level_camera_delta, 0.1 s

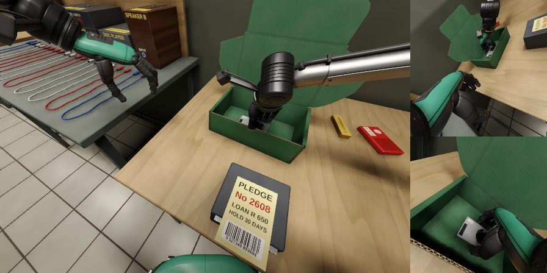R 154 307 316, -1 100 -1, 48 1 87, 52, tips 15 13 124, 21 80 125, 4 81 125, -13 80 122, -27 77 109. L -174 194 314, 7 100 6, -93 9 -36, 62, tips 15 -8 125, 21 -85 125, 4 -85 125, -12 -86 121, -27 -88 110. Base. Head 0 30. Camera 335, 0 76 65, 100 0 0

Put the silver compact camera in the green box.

R500503500500500500485t501530493i499483497m501492498r501494499l500500500 L500500500500500500501t500499500i500500500m500500500r500500500l500500500 B500500500
